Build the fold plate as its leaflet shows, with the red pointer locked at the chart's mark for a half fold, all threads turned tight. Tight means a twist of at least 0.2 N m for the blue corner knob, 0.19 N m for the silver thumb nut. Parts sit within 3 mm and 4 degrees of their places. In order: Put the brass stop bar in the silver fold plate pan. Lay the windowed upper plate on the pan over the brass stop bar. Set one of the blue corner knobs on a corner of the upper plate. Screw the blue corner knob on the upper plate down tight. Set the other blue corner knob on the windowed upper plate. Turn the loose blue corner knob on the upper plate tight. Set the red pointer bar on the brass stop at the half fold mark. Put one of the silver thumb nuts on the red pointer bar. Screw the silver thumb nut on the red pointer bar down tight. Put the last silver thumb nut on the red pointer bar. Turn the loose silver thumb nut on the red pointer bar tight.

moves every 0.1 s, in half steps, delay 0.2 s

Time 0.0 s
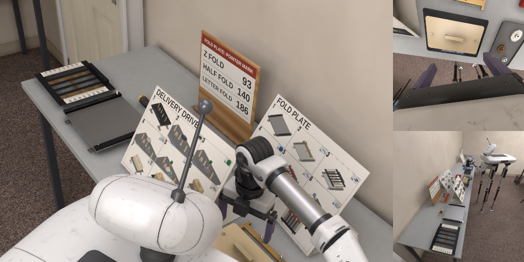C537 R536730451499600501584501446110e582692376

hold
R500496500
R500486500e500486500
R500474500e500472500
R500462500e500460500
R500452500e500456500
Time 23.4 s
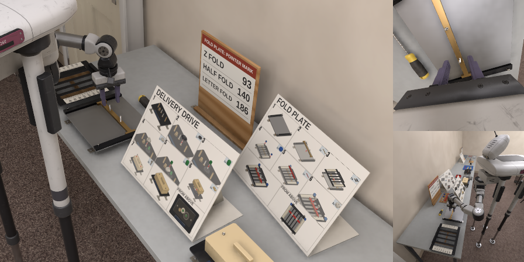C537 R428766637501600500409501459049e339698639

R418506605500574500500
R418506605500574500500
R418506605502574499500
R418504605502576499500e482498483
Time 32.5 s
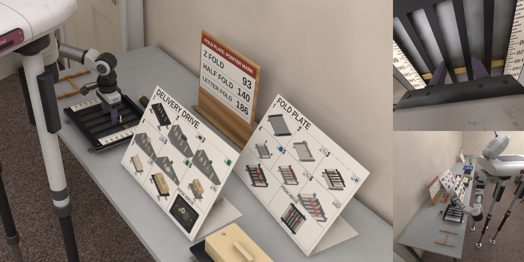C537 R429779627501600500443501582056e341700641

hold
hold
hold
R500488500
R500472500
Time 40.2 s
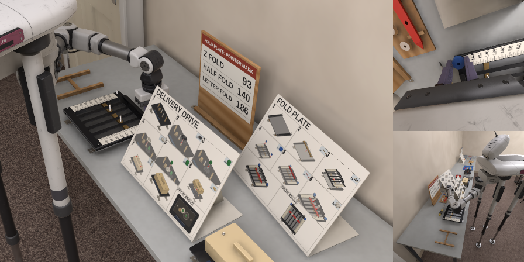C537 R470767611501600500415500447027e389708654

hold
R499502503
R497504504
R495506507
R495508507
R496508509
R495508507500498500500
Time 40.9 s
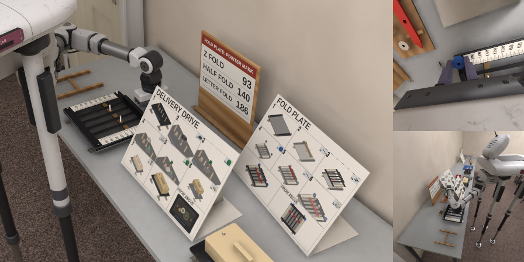C537 R469768612501600500415500447027e388708654

R495508507
R496510505
R499510503
R500510500
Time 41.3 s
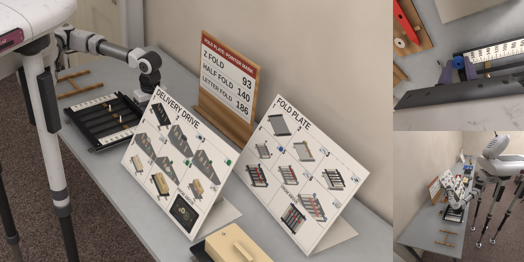C537 R468770614501600500416500446027e386709654

R500512500
R500512500
R500510500
R500508500
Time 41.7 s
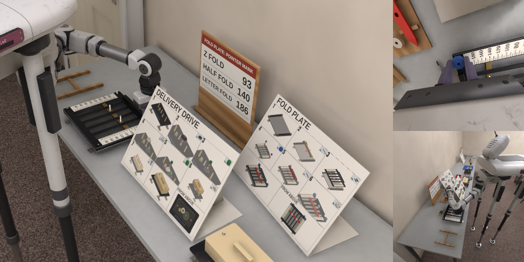C537 R468772614501600500416500446027e386709654

hold
hold
R500504500500550500500
R500504500500598500500
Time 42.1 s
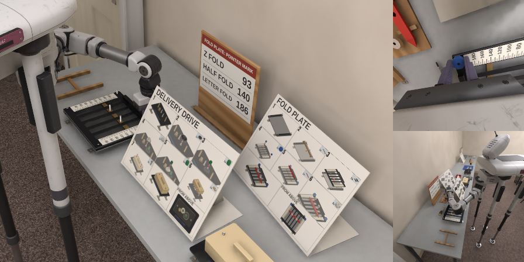C537 R468773614501600500416500446027e386710654

R500504500501622502500
R501504502501624502500
R501504502500624500500
R501504502500624500500
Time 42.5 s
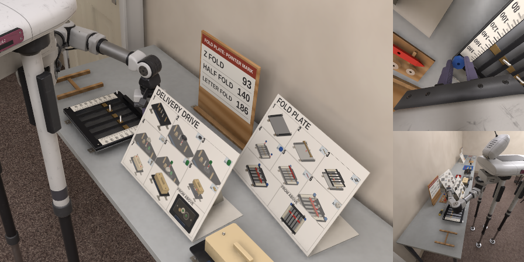C537 R468773614501600500401501510027e387705655

R503502501500624500500
R503502501502624499500e510474502
R503502501502624499500
R503502501502624499500
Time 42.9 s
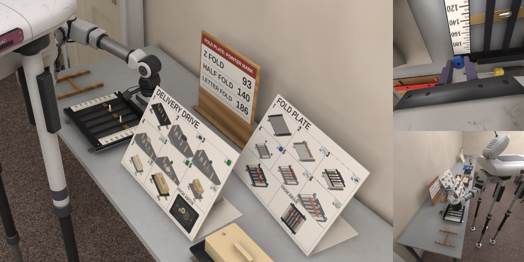C537 R467773614501600500445501583027e388698655

R504502500502624499500
R504502500502624499500
R504502500502624499500
R504502498502620499500
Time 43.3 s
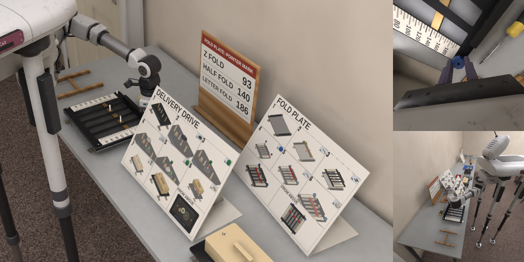C537 R467773614501600500529500596027e390692656

R504502498502592499500
R504502498502562499500
R504502498502546499500
R504502498502542499500
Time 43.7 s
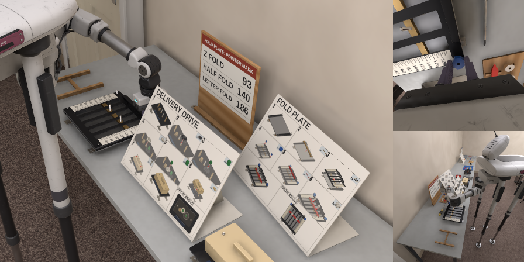C537 R467773614501600499586500551027e391687656

R504502498502542499500
R504502498499548498500
R504502498499574498500
R504502498502604499500
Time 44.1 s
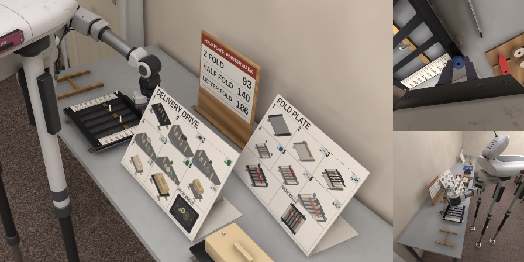C537 R467773614501600500597500523027e392686655

R504502498502620499500
R503502496500624500500
R503502496500624500500
R501502497500624500500
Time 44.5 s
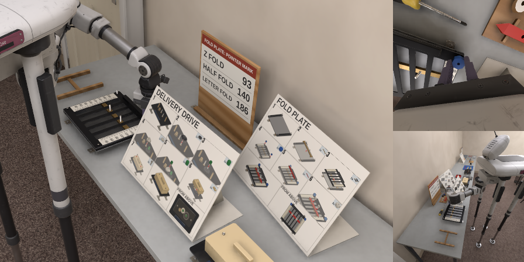C537 R468773614501600500588499452027e393682655

R501502497500624500500
R502502499500618500510
R502502499500586500508
R502502499500550500500
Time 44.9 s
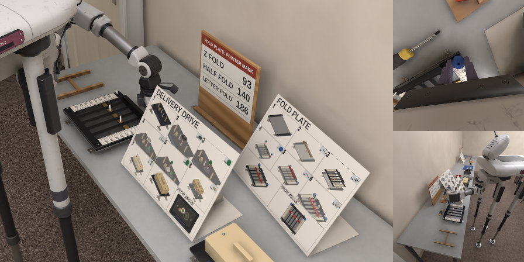C537 R468773614501600499519499402027e394679655

R502500499500522500500
R502500499500508500500
hold
R500500500
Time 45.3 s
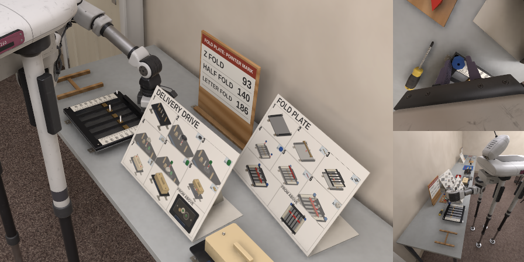C537 R468773614500600499486499401035e395678654

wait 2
R500500500500454500500
R500500500500406500500e493516504
R500502500500384500500
R500502500499384498500
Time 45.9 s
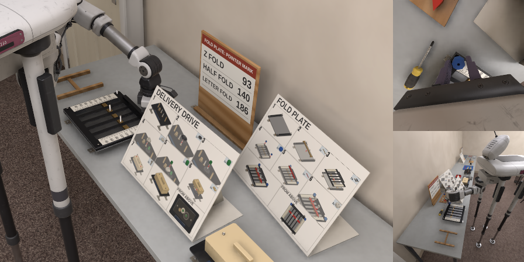C537 R468773614500600499497499400035e395678655

R498502501500384500500
R498500501500384500500
R500502500500384500500e490524503
R500502500499384498500
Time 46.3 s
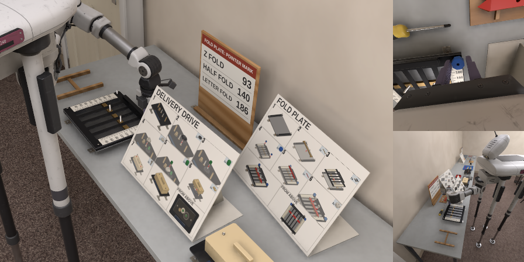C537 R468774614501600499572499431035e393681655

R500502500499382498500
R500500500500382500500
R499502498500384500500
R500502500500384500500
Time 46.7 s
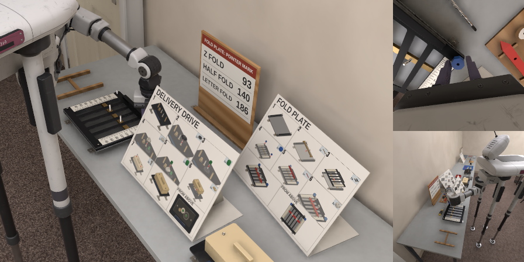C537 R468774614501600500598499519035e392687656

R500500500500384500500e490528503
R500500500500384500500
R500502500499384498500
R498502501499384498500
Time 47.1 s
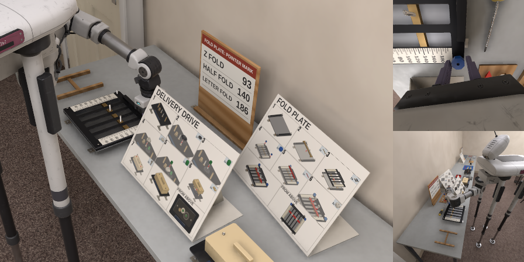C537 R468774614501600500560499580035e391690656

R498502501500384500500
R500502500500382500500
R500500500500382500500
R500500500500384500500e492534498
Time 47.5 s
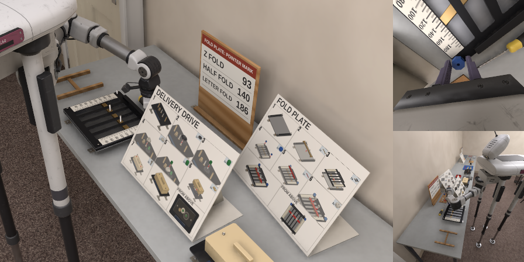C537 R467774614501600500481500598035e389695656

R500502500500384500500
R500502500500384500500
R498502501500384500500
R497502499500384500500e492538493
